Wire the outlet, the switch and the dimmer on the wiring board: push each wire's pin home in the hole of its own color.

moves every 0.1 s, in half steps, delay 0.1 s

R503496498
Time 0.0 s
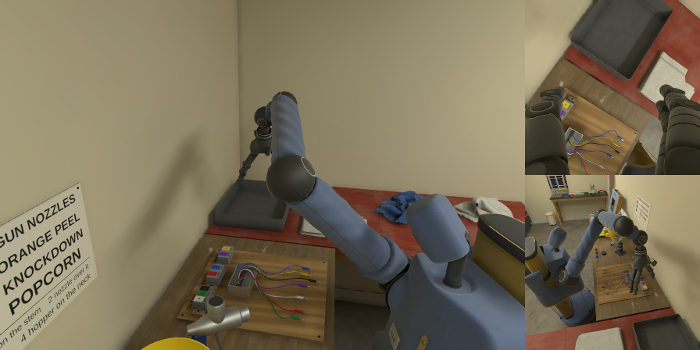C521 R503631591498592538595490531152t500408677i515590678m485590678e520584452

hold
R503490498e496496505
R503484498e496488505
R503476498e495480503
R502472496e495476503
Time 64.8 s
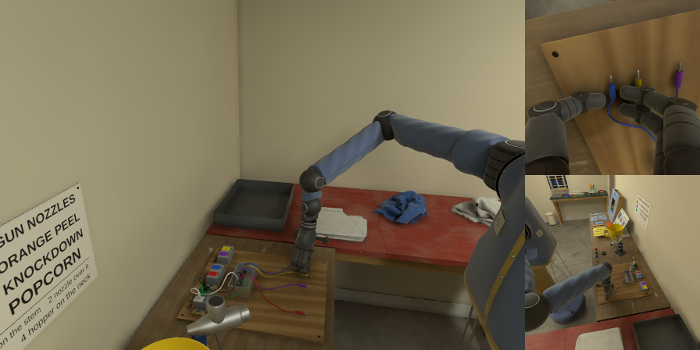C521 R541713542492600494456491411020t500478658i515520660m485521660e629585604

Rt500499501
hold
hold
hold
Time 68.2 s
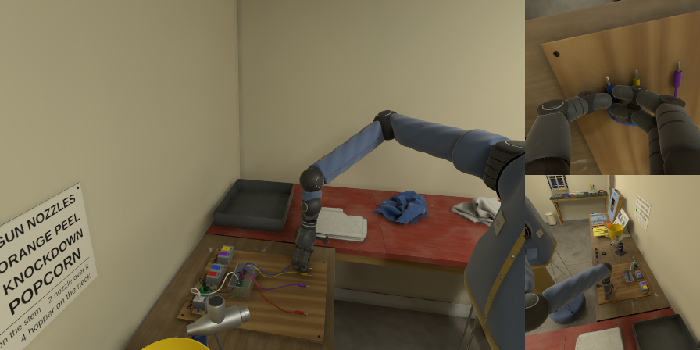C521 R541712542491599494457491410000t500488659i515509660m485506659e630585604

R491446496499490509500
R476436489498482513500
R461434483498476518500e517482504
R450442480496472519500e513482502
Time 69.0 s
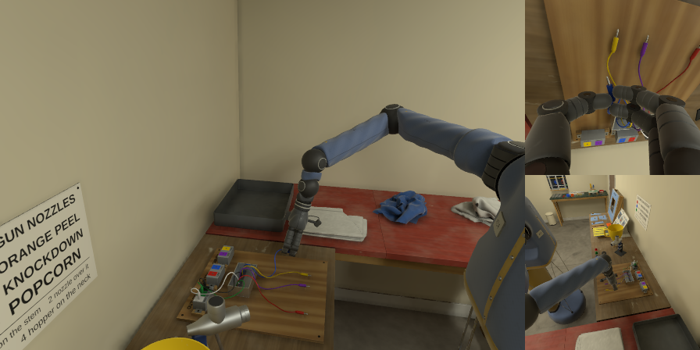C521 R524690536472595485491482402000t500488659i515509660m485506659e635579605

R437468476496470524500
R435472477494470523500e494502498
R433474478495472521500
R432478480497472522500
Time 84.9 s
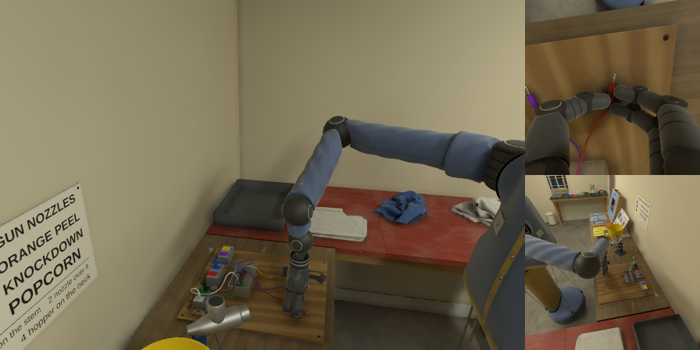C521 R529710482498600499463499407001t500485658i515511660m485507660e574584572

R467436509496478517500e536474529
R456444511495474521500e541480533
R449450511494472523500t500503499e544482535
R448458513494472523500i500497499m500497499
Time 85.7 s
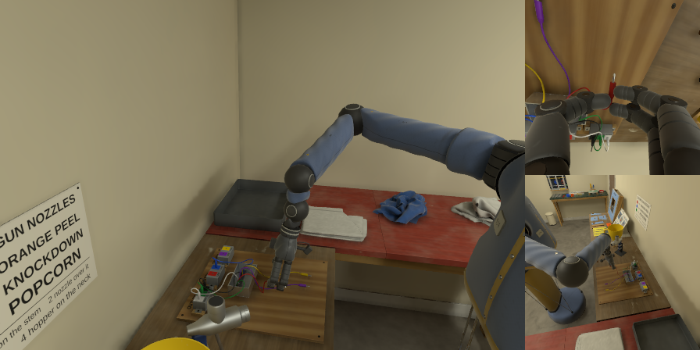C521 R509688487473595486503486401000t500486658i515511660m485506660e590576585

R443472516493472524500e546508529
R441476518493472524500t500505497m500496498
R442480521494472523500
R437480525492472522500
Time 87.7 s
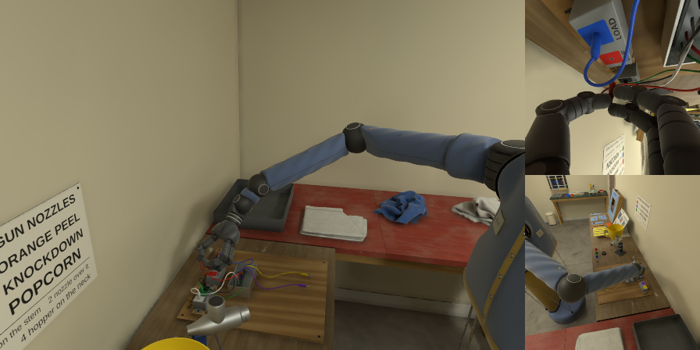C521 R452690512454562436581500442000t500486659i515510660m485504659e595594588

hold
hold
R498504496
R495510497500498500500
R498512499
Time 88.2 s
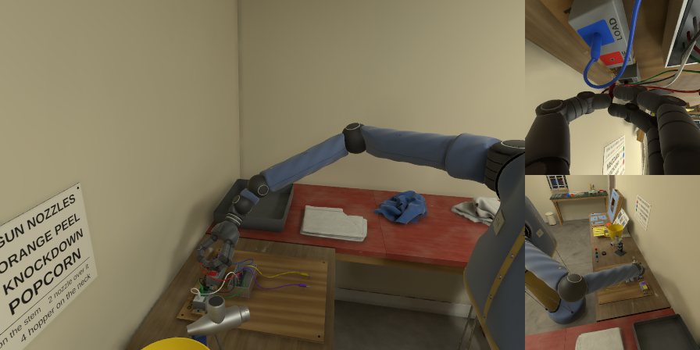C521 R452691512454562436581500442000t500486659i515510660m485504659e595595587

R505512503
R507510505
R507506505
R506504502
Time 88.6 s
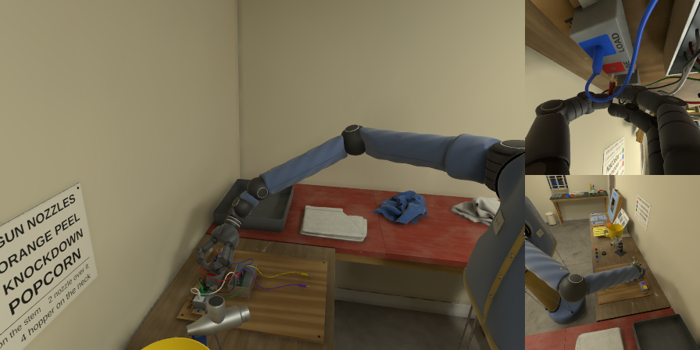C521 R452694513455562435582500442000t500486659i515510660m485504659e594596587

R506502502
R505502503
R505502506
R507500505
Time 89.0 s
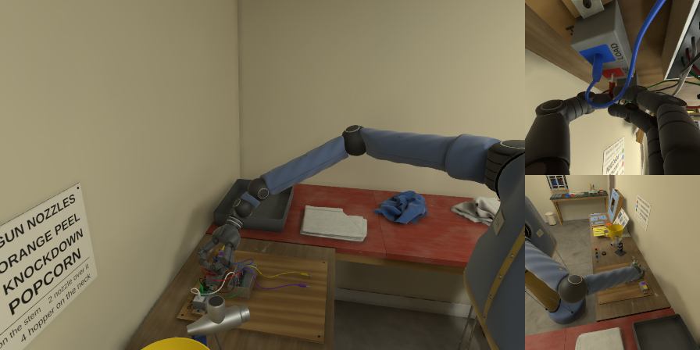C521 R453695514455562436582500442000t500486659i515510660m485504659e595597587

R507498505
R505496506503500499500
R506496509504500498500
R509496511504500498500
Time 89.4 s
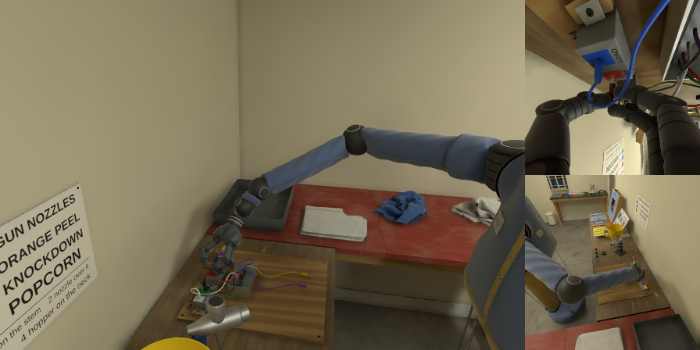C521 R454695516455562436582500442000t500486659i515511661m485503658e596596588

R511498512505500496500
R510502510505500496500
R510504507505500496500
R507504505
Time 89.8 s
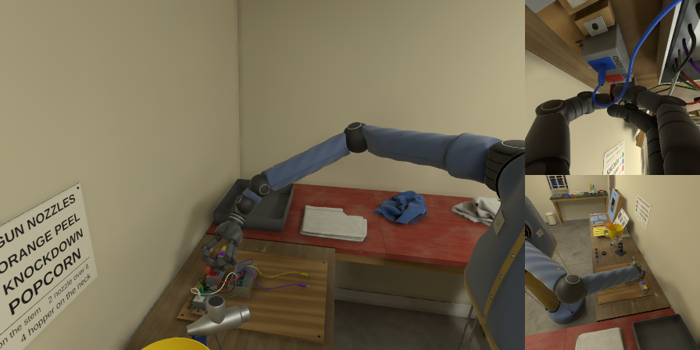C521 R455695519456565438582500442000t500487658i515508659m485503658e596594588

R506504502502500497500i500498499
R506504499t500505498
hold
hold
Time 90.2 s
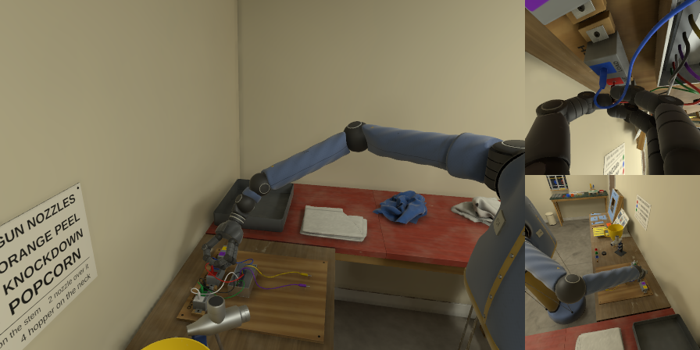C521 R456695520457567439582500442000t500487658i515506658m485503658e596593589

Ri500499500m500498500
hold
Rm500497500
hold
Rt500505497
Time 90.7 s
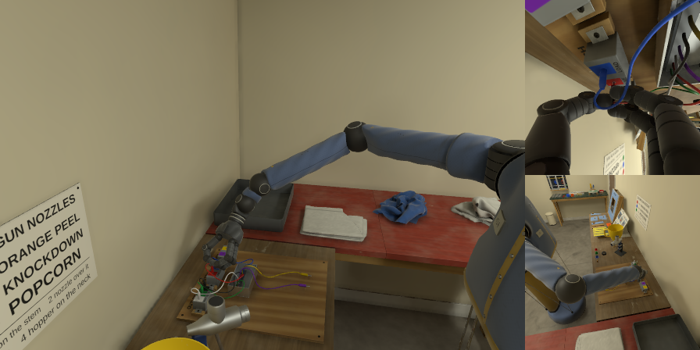C521 R456695520457567439582500442000t500488659i515505658m485503658e596593588

R502502494
R502506494i500499500
R503510495
R503514495
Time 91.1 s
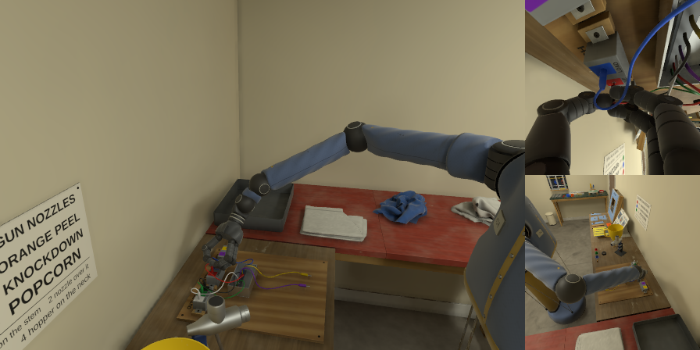C521 R456696520457567439582500442000t500488659i515505658m485503658e596593588

R503514495
R503516495
R503520495
R503524495t500504498i500501501m500498501
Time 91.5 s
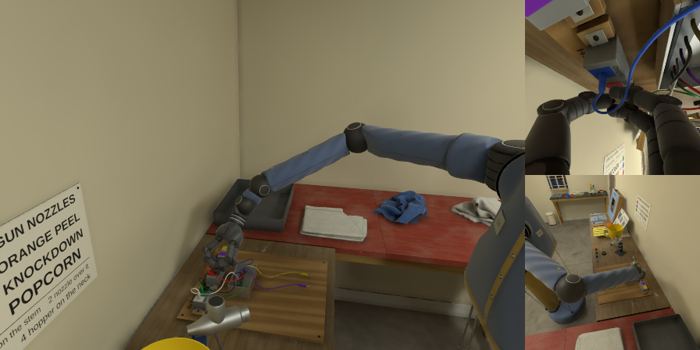C521 R456697520457567439582500442000t500488659i515504658m485502657e596594588

R502520497
Rm500498502
Rt500503498
Rt500503499
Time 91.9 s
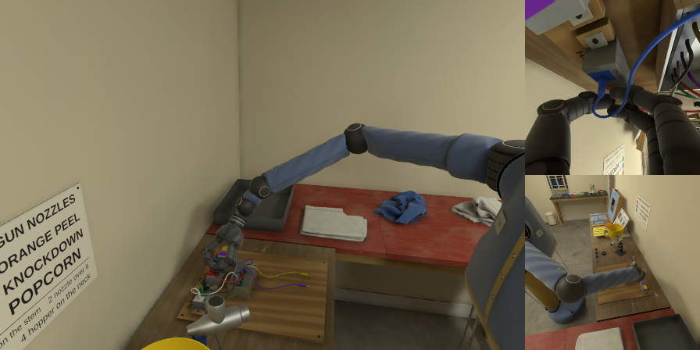C521 R456698520457566439582500442000t500488658i515505659m485503657e596595588

hold
R503518495i500501500m500499502
R503504495t500500499i500504501m500503503
R502492497t500494500i500511501m500512503
R502486497t500490501i500514501m500515503
R505482496t500491501m500518503e497490501
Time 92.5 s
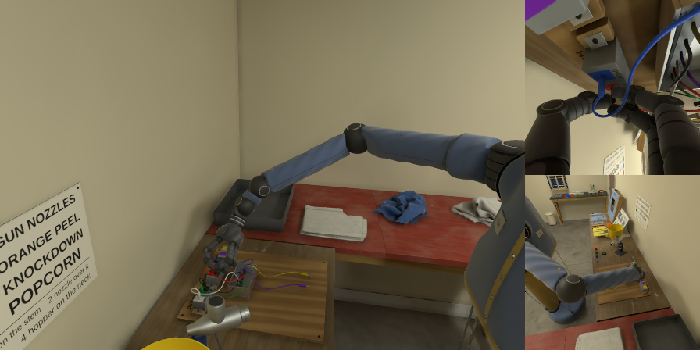C521 R456698520457567439582500442000t500487658i515509659m485504657e596595588

R506462502500502500500t500495500
R510444510502508497500i500503500m500505500
R524444514502516489500m500501500
R537454513504524483500
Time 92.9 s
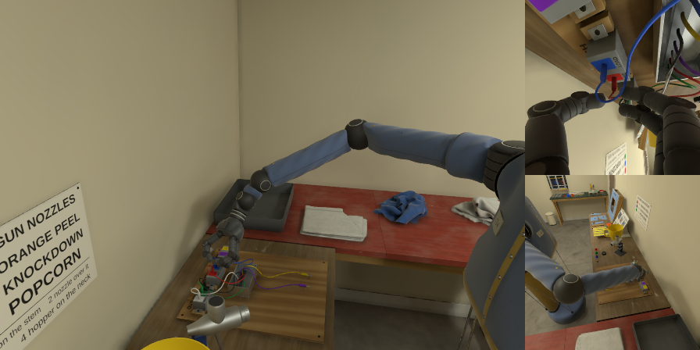C521 R457691521456568441580499440020t500478659i515520660m485521660e599590590

R549464510505528482500
R555466504506528480500
R561474503505528479500
R564478503506528477500e525468513
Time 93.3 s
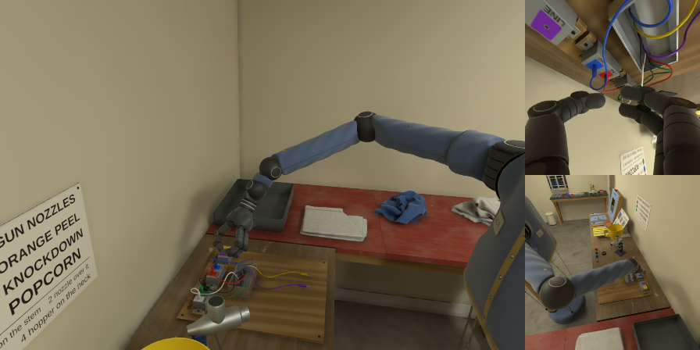C521 R467683524455575452566492425020t500478658i515521660m485521660e608584595

R567484502506530477500
R565482501508530478500
R567488502506528477500
R565492501506528477500
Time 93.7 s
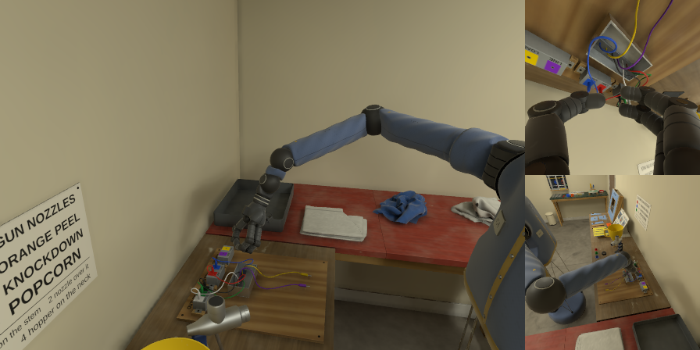C521 R481680526457584466545487412020t500478658i515521660m485521660e614578598

R567496502506528477500e508482503
R565500504506528477500e504478501
R566506507506530477500
R565510508506530477500
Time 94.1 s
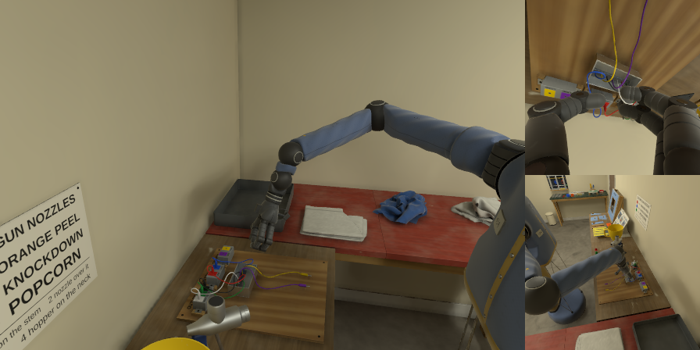C521 R496680528465591477522485404020t500478658i515521660m485521660e617574599

R565514508506528477500
R566522509506528477500
R564528513506530477500
R564534513506530477500e485500494
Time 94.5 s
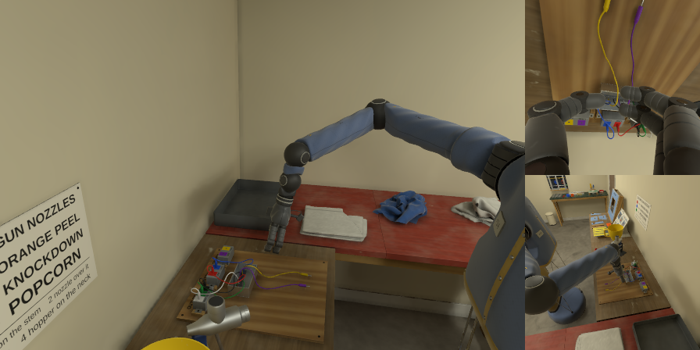C521 R510684531476596488498487401020t500478658i515521660m485521660e618573599

R565540511506530477500
R565544508508528478500
R565550504508526478500
R559546499505524482500
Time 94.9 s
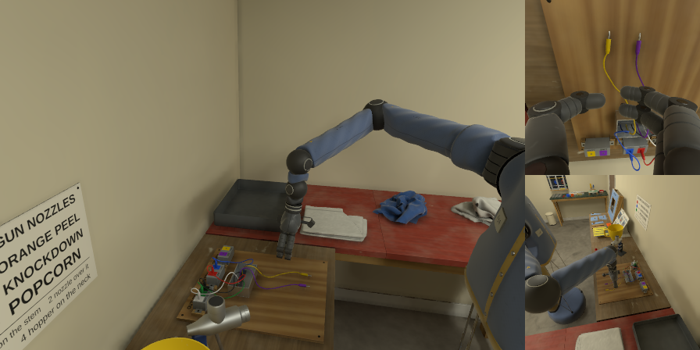C521 R525693534489599496474493404020t500478658i515521660m485521660e616574599

R547538491505518486500
R533526487503512492500
R518512491501506496500
R508502496
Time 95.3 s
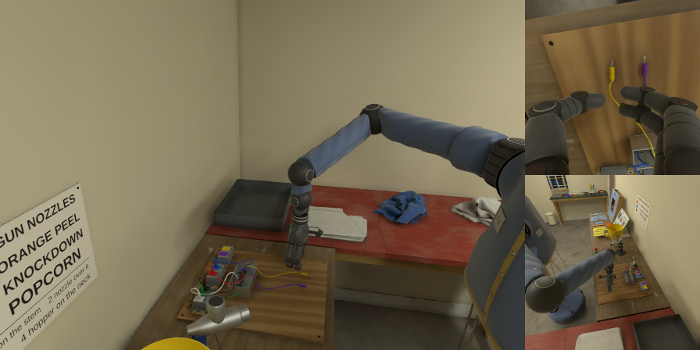C521 R535702533499600500460499408020t500478658i515521660m485521660e613578598

hold
hold
hold
R505506496
R511518495501498498500
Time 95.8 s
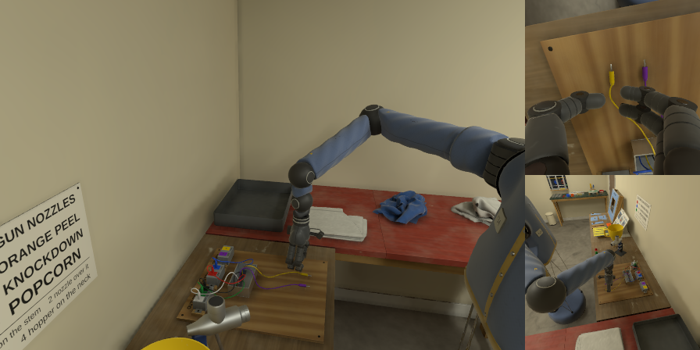C521 R536703533500600499459499409020t500478658i515521660m485521660e613579598

R515530493
R515538493
R511534495
R505522496
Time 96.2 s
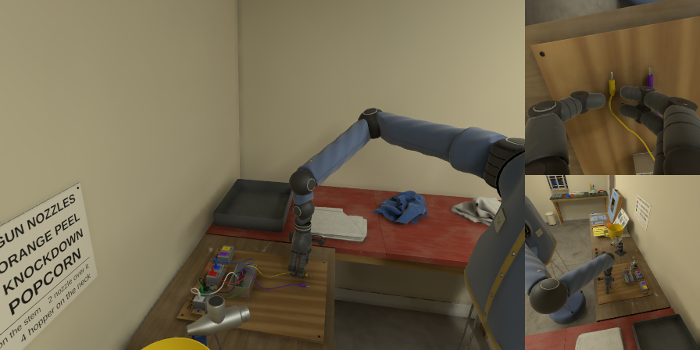C521 R538710532501600500460500408020t500478658i515521660m485521660e613582598

R502516497
R501512498
hold
hold
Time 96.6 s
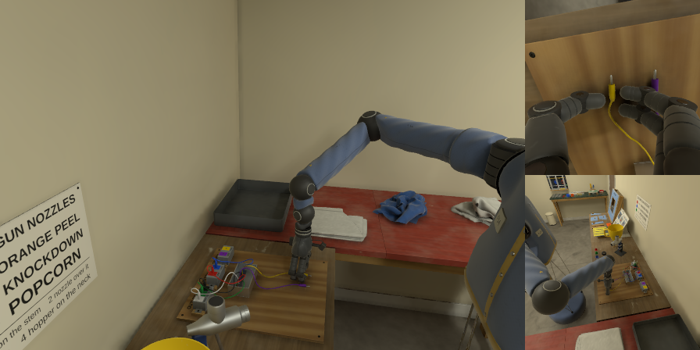C521 R538714532501600500460500408020t500478658i515520660m485521660e612585597

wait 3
Rt500505500i500495500m500496500
R501498498
Rm500496500
Rt500503500i500496500m500496500
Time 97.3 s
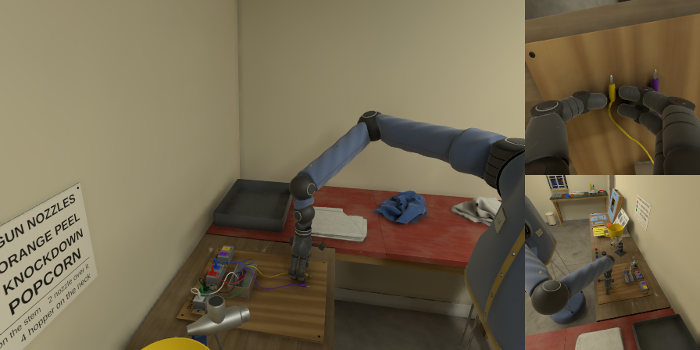C521 R538714532500600500460500408014t500481658i515517660m485518659e612585597

Rt500503501i500496501m500496501
Ri500496501m500496501
Rt500503500i500495500m500496500
R502498497t500504500i500495500m500495500
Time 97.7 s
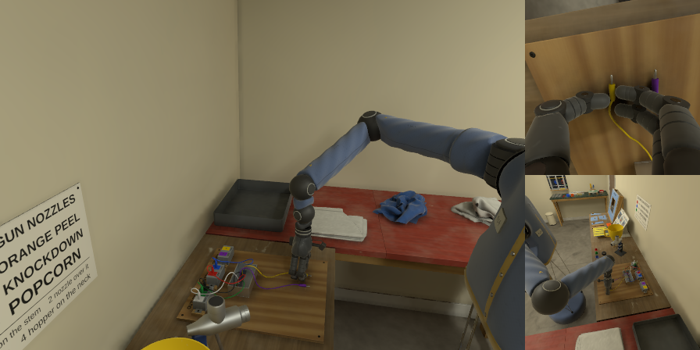C521 R538713532500600500460500408006t500485659i515513660m485514660e612585597

Rt500504500i500495500m500495500
Rt500499500i500501500m500495500
Rt500501499i500498499m500499500
Rt500503498i500496498m500498499
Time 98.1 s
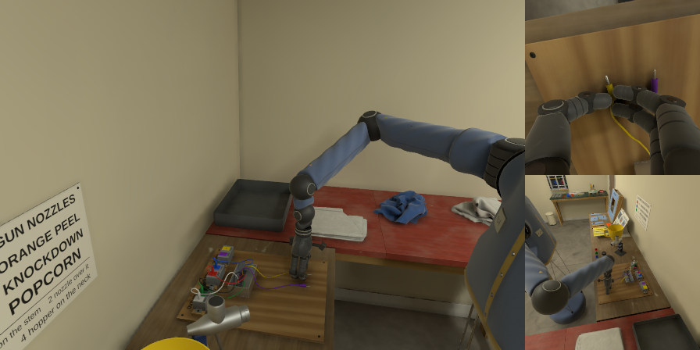C521 R538713532500600500460500408000t500487659i515510661m485509660e612585597

R501498498t500504498
R501490498502498501500m500499499
R501480498501498503500
R497460501499494504500t500504498e518482510
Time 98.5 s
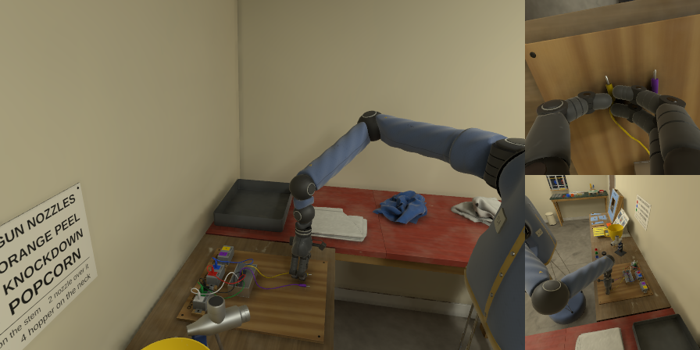C521 R538713532500600500461500408000t500487658i515509660m485508660e612584597

R492444502497488508500i500496498m500498499e530474513
R479436502495482514500t500505498i500495498e537474516
R466438503495476518500m500497498
R455444505495474521500t500505497
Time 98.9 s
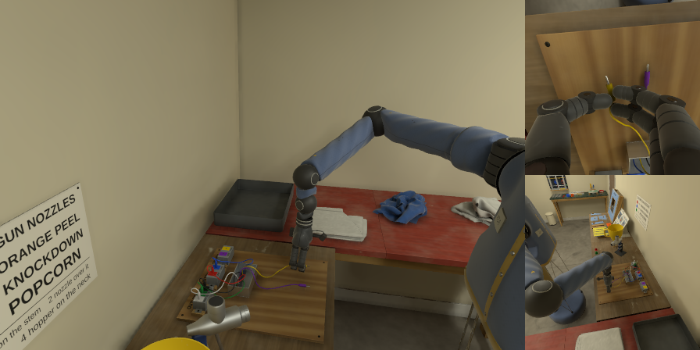C521 R536703533494600498469496405000t500488658i515509660m485508660e618579600

R452454506495472521500t500504498m500498499
R447456507494472523500t500503498i500496498m500499499
R447460507494472523500
R445462509494472523500
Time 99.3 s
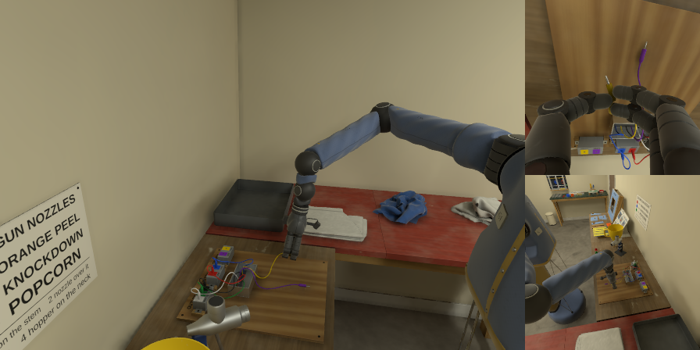C521 R525692534480598491490489401000t500488659i515509660m485508659e626577603

R444466507494472523500
R443470509494470523500e527504507
R442472511493470524500e521502505
R440474512491472523500
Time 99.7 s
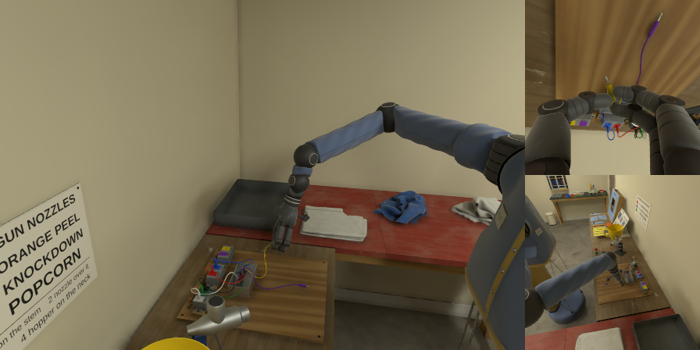C521 R512685536467593481515485402000t500488659i515509660m485508659e631577604

R439474514493472524500
R438484516494472523500
R436486519494472523500
R435490521494472523500
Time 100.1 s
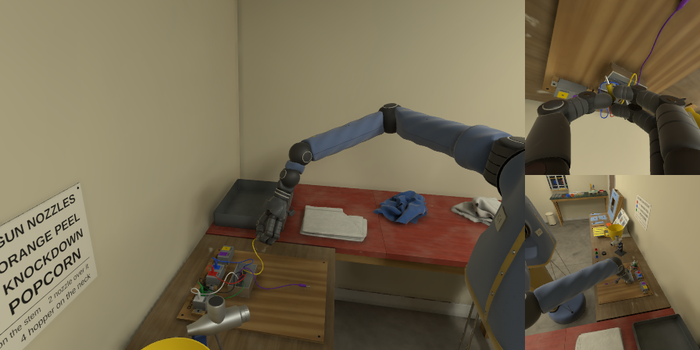C521 R498680540458585468538485409000t500488659i515509660m485508659e632579605

R434494522494472523500
R431498526493472524500e471514490
R432504528493472524500
R430510532494472523500
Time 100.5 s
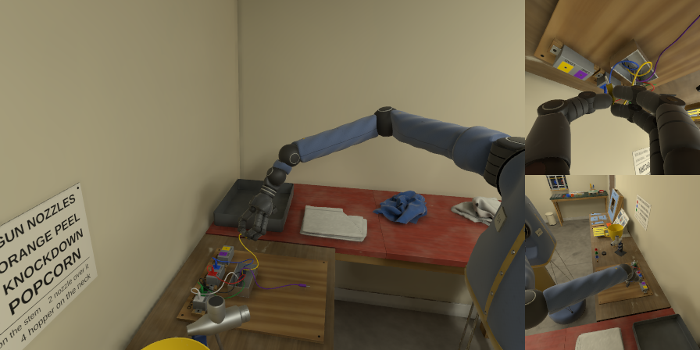C521 R483679545453576455559489420000t500488659i515509660m485508659e627581603

R430518532494472523500
R432528528494474520500
R442534524495480518500
R462536513497486515500
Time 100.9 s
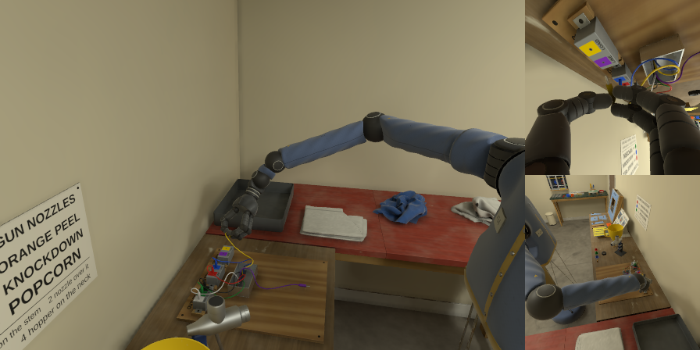C521 R467683552454566441576496436000t500488659i515509660m485508659e614587598

R482534505499492509500
R496518499499496504500
R501502498
hold
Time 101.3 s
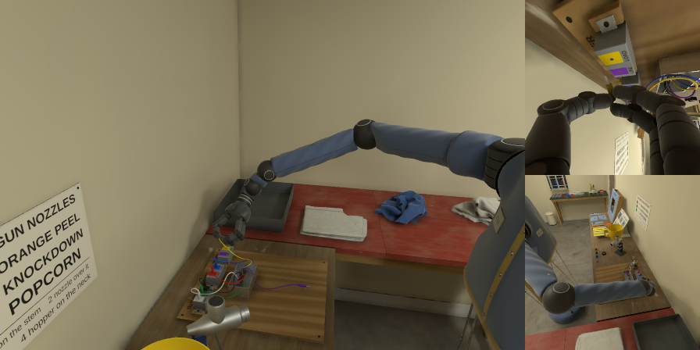C521 R461690554455562436582500442000t500488659i515509660m485508659e608592595

hold
hold
hold
hold
hold
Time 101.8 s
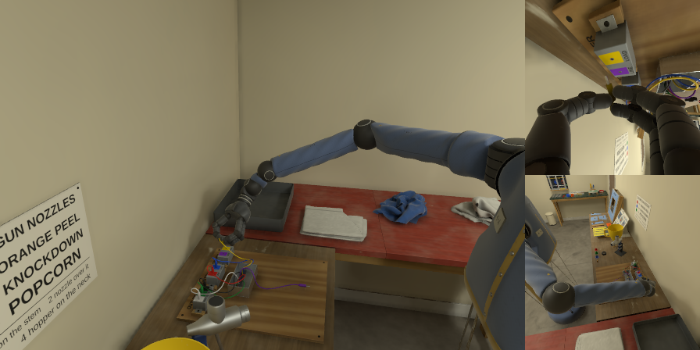C521 R461690554454561436582500442000t500488659i515509660m485508659e608593595

R505500493
R506506492
R507512490
R508514491
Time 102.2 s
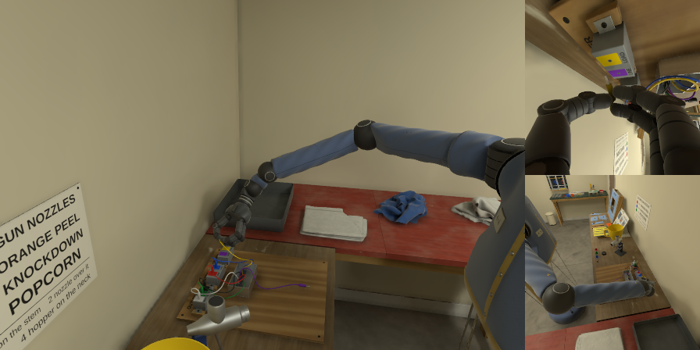C521 R461691553454561436582501442000t500488659i515509660m485508659e608593595

R509514494
R507510500
R506506502
R506504502
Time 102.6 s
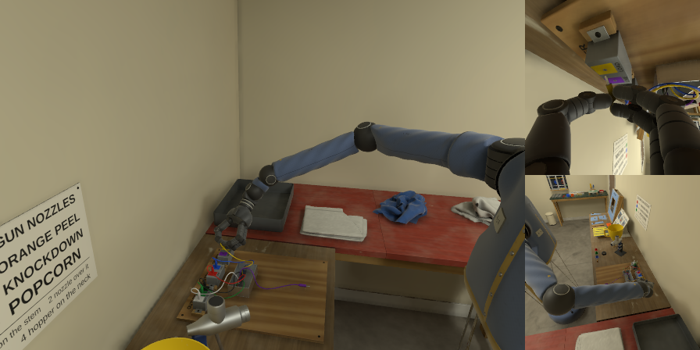C521 R463695553454561436582500442000t500488659i515509660m485508659e608595595

R506504502
R506504502
R506502502
R507502505
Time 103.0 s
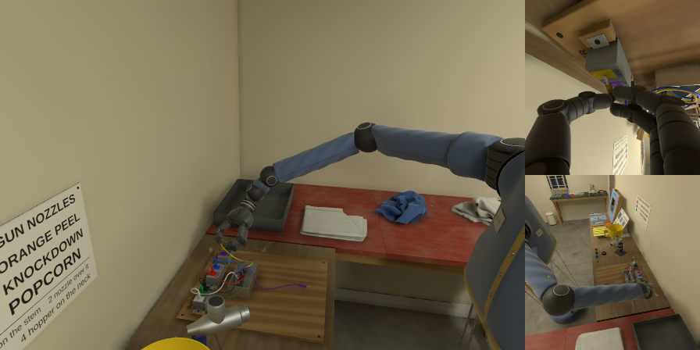C521 R463696553454561436582501442000t500488659i515509660m485508659e609596595

R504500508
R502498508
R502496508502500497500
R503492509
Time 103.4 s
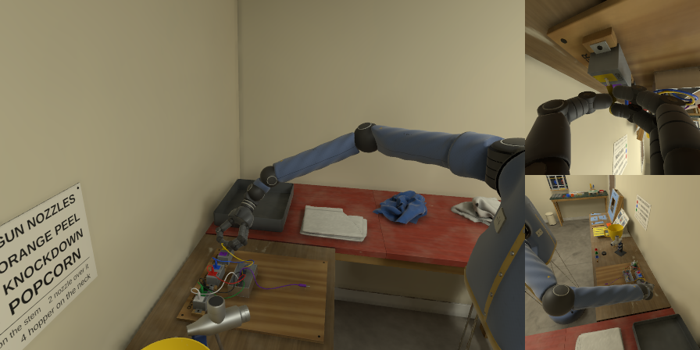C521 R464697555454562436582500442000t500488659i515509660m485508659e609596595

R503490514504502498500
R503492517507502497500t500505498i500494498m500498500e488484496
R503496517505500496500
R501500516505500496500
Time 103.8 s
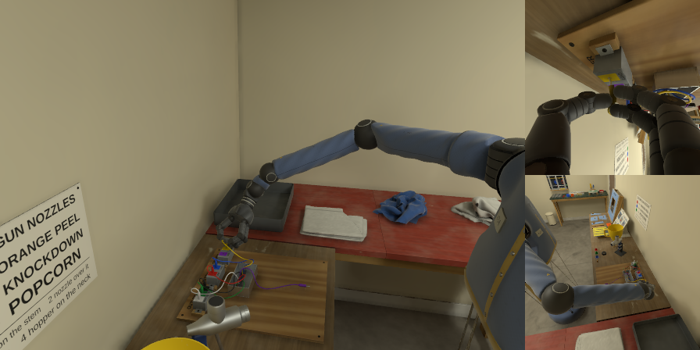C521 R464695558456565438581500442000t500488659i515511662m485506658e608593595

R501502513
R503502507504500498500t500506496i500491495m500499501
R503502502
hold
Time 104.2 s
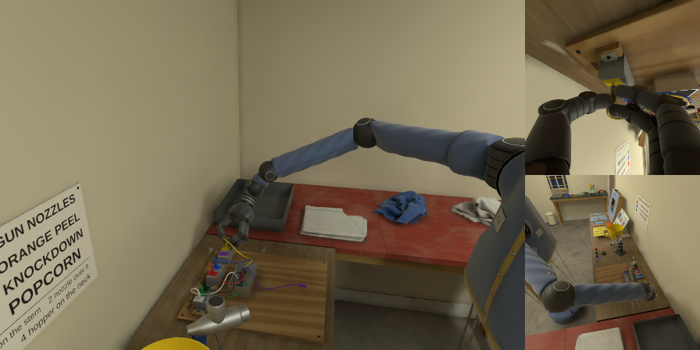C521 R465696561457567439581500442000t500488659i515512663m485505657e607591595

hold
hold
hold
R499504497
R499508497
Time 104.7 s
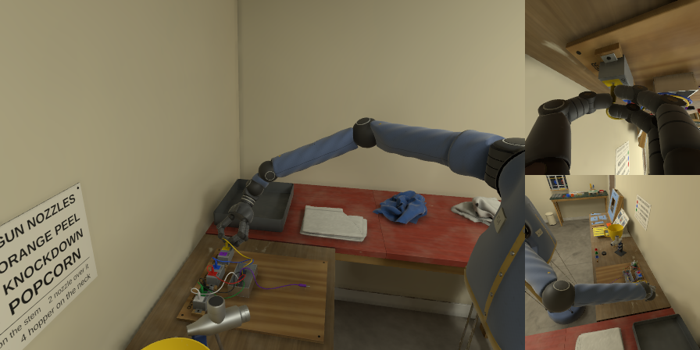C521 R465696561457567440581500442000t500488659i515512663m485505658e607591595

R501512496
R501514496
R502518497
R502520497
